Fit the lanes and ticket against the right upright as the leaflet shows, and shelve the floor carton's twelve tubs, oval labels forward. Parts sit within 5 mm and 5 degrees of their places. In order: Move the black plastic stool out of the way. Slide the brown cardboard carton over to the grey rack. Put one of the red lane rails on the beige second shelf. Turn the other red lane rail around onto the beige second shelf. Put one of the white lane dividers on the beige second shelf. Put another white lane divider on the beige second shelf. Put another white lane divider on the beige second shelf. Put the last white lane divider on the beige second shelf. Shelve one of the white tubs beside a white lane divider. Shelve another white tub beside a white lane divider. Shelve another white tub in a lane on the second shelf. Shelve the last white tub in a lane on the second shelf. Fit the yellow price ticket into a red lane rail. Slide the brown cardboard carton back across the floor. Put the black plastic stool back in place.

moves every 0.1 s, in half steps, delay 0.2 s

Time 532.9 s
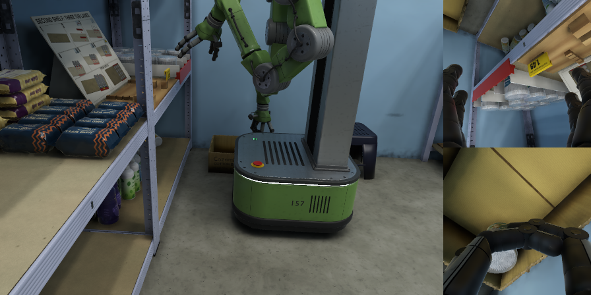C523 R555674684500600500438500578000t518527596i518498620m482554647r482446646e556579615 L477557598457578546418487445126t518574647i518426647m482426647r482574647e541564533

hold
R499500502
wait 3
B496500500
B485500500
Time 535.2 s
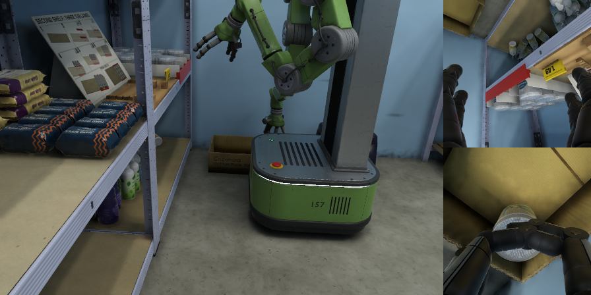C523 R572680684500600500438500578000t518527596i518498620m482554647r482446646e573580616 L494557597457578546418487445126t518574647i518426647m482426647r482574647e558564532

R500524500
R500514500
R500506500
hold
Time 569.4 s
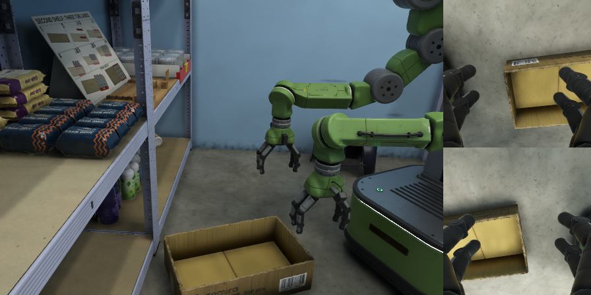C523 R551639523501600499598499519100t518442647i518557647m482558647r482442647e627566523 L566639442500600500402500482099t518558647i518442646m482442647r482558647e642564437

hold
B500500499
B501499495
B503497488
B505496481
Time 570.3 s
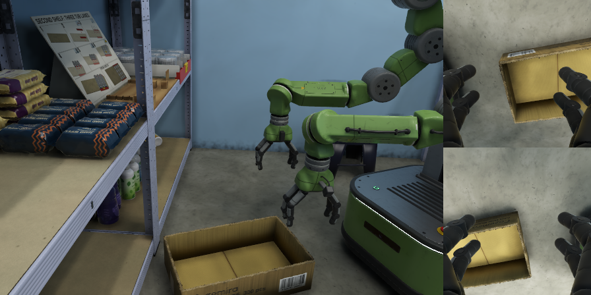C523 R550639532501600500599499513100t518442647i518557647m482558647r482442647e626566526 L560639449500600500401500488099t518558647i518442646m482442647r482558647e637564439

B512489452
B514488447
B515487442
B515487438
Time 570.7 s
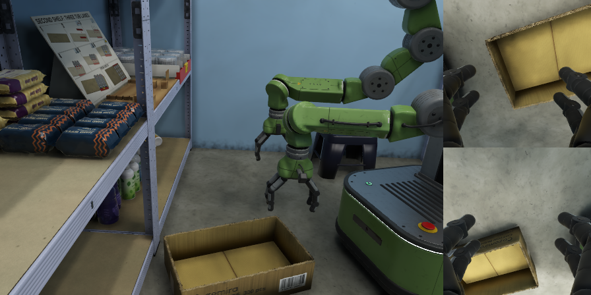C523 R551639550501600500600499499100t518442647i518557647m482558647r482442647e626566534 L550639467500600500400500501099t518558647i518442646m482442647r482558647e626564446

B516486434
B517484430
B518483425
B519483422
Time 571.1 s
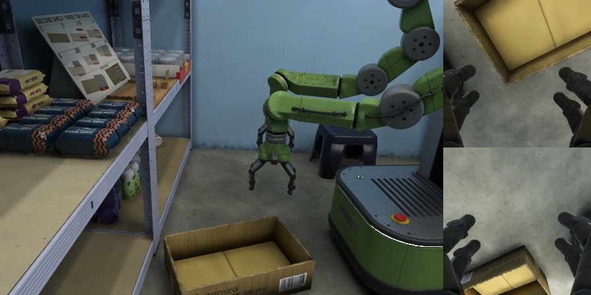C523 R556639575500600499598499481100t518442647i518557647m482558647r482442647e627566545 L540639494500600500402500520099t518558647i518442646m482442647r482558647e611564459

B520482420
B520481418
B521481416
B521481414
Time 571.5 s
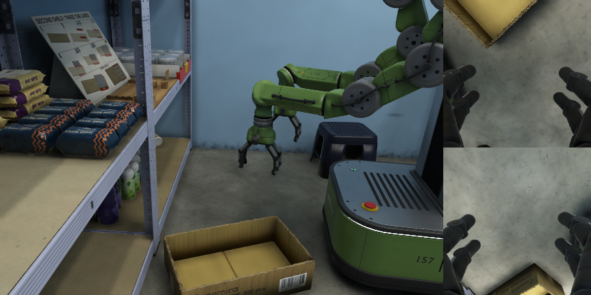C523 R570639604500600499591499458100t518442647i518557647m482558647r482442647e631566559 L535639529500600500409500542099t518558647i518442646m482442647r482558647e596564478

B521481413
B521480413
B521480414
B521480414
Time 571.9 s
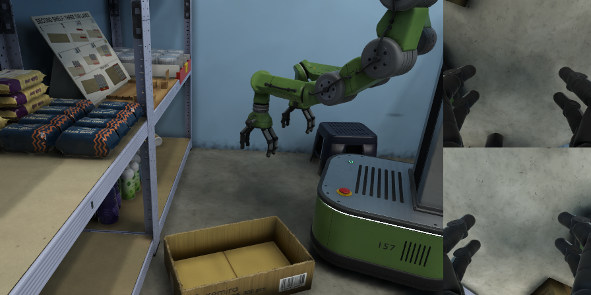C523 R591639632500600499577499437100t518442647i518557647m482558647r482442647e639566572 L539639568500600500423500564099t518558647i518442646m482442647r482558647e585564503

B521481414
B520481416
B520482418
R501498498 B519482420
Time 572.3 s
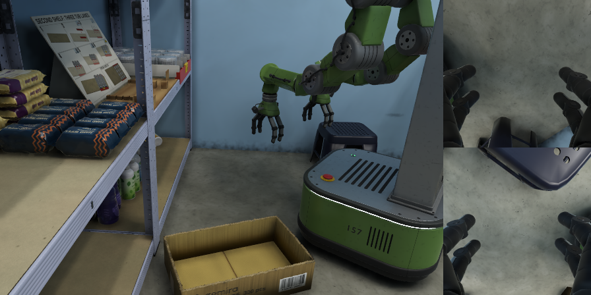C523 R620639653500600499559499419100t518442647i518557647m482558647r482442647e651566584 L552639605500600500442500581099t518558647i518442646m482442647r482558647e580564531

B519483423
B518484426
B517484429
B516485434
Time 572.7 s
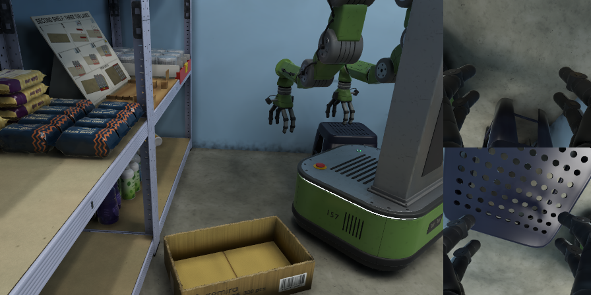C523 R650639666500600499538499408100t518442647i518557647m482558647r482442647e664566591 L573639635500600500462500593099t518558647i518442646m482442647r482558647e583564556

B516486438
B515488442
B513489447
B512490453
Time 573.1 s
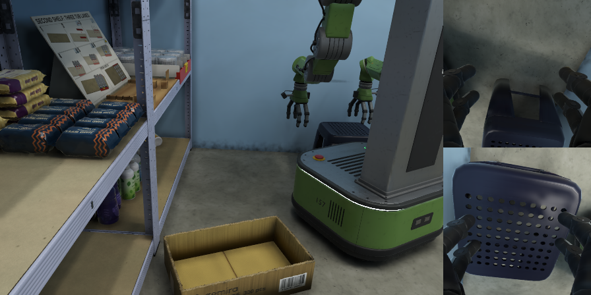C523 R676639671500600499520499402100t518442647i518557647m482558647r482442647e676566594 L595639655500600500481500598099t518558647i518442646m482442647r482558647e589564577

B511491458
B509492464
B507493470
B506495476
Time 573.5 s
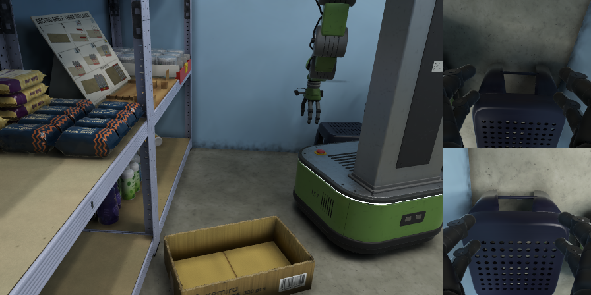C523 R695639671499600499506499400100t518442647i518557647m482558647r482442647e684566596 L612639667500600500494500600099t518558647i518442646m482442647r482558647e597564590

B505496482
B503498488
hold
hold
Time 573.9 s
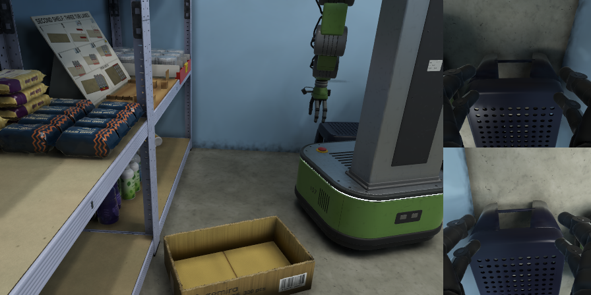C523 R704639670499600499499499400100t518442647i518557647m482558647r482442647e689566596 L621639671500600500501500600099t518558647i518442646m482442647r482558647e601564597

hold
hold
R495532504500498500500 L496532495500498500500
R489564507501494498500 L493564489500494500500
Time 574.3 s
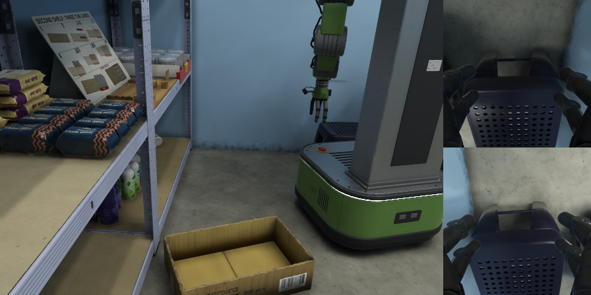C523 R704639670500600499499499400100t518442647i518557647m482558647r482442647e690566596 L622639671500600500501500600099t518558647i518442646m482442647r482558647e602564598

R484576508501494498500 L494578488500492500500
R482572506503496500500 L499572492501494498500
R480562502 L508560493
R480548500502498501500 L518546496
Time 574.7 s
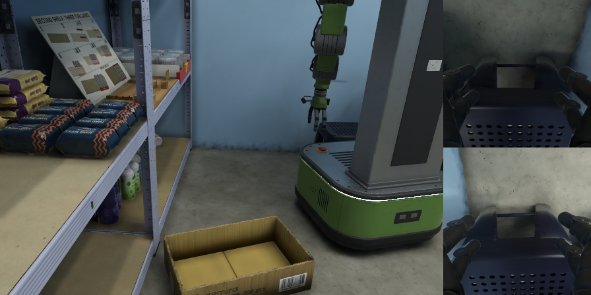C523 R702652672500600499502499400100t518442647i518557647m482558647r482442647e690569598 L621652670500600499497501600099t518558647i518442646m482442647r482558647e602566598

R478526498 L521526499
R478506498 L520508500
R483496499 L516498499
R488494499 L510494500500500500500
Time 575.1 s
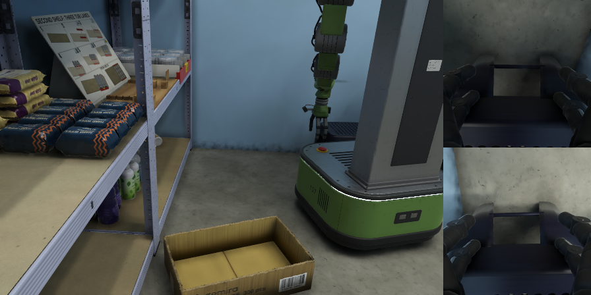C523 R698661672500600500504500400100t518442647i518557647m482558647r482442647e689571600 L624661669500600500497500600099t518558647i518442646m482442647r482558647e604566602

R490486500 L510484500
R490476500 L510474500
R490468500 L510466500
R491468498 L510466500
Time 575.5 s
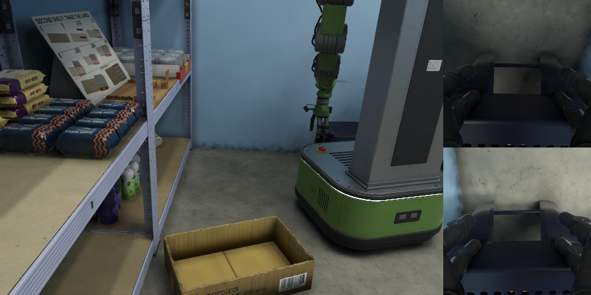C523 R697659672500600500504500400100t518442647i518557647m482558647r482442647e689571600 L625659669499600500496500600099t518558647i518442646m482442647r482558647e604566602

R491480498 L512476501
hold
R490496500 L509492502
Lr500499500
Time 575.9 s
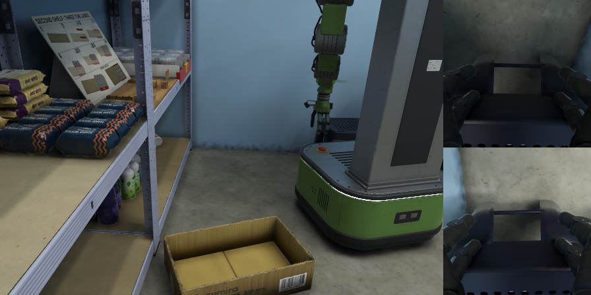C523 R697655672500600500504500400100t518442647i518557647m482558647r482442647e689570598 L625655669499600500496500600099t518558647i518442646m482442647r482558647e604566600

hold
Rm500499500 Lm500499499 B500501501
B499502503
B498504506
B498505509
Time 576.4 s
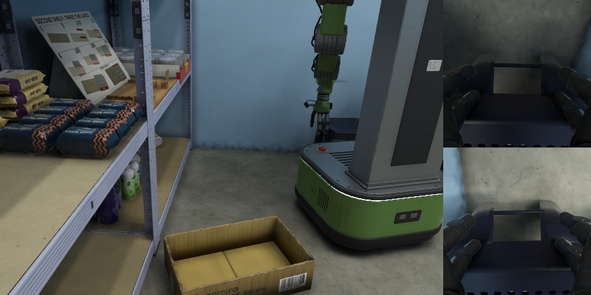C523 R697655672500600500504500400100t518442647i518557647m482558647r482442647e689570598 L624655669499600500496500600100t518558647i518442646m482442647r482558647e603566600

B497506511
B496508513
Rr500499500 Lr500499500 B496509515
Rr500498500 B496509516
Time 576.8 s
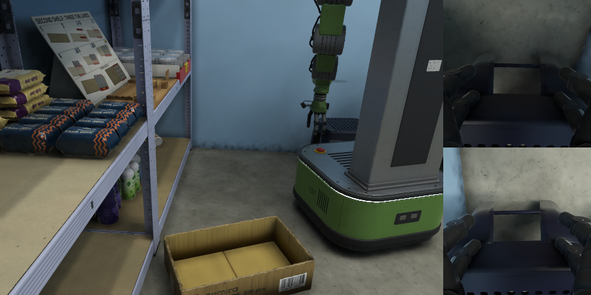C523 R691655672500600500507500400100t518442647i518557647m482558647r482442647e686570598 L619655667499600500493500600100t518558647i518442646m482442646r482558647e601566597

Rm500498500r500498499 B496509516
B496509516
B496509516
Lm500498500 B496509515
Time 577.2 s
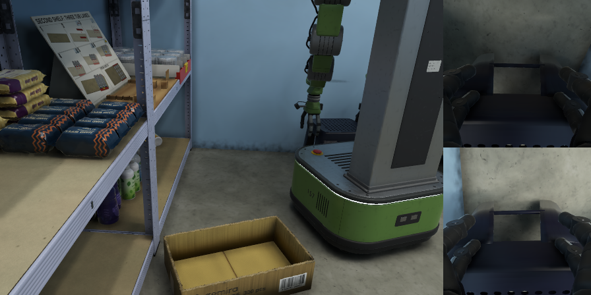C523 R682655671500600500511500401100t518442647i518557647m482558647r482442647e681570597 L610655663499600500488500599100t518558647i518442646m482442646r482558647e595566592

B496508513
B497507512
Rm500499500r500499500 B497506510
B498505508
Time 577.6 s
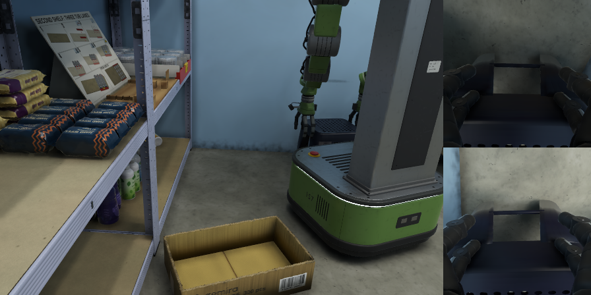C523 R674655670500600500516500401100t518442647i518557647m482558647r482442646e675570596 L603655659500600500484500599100t518558647i518442646m482442647r482558646e591566588

Lm500499500 B499503505
hold
B499501502
B498503505
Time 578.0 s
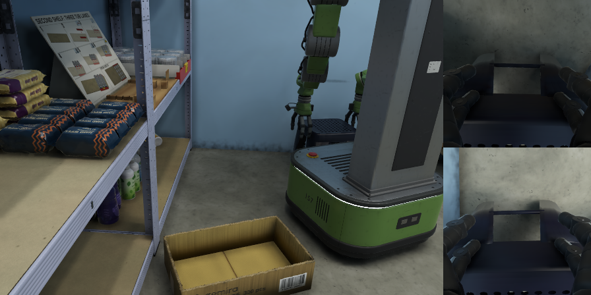C523 R670655669500600500518500402100t518442647i518557647m482558647r482442647e673570595 L599655657500600500482500598100t518558647i518442646m482442647r482558646e588566585

B498505509
B497507513
B496509514
Rm500499500 B496509514
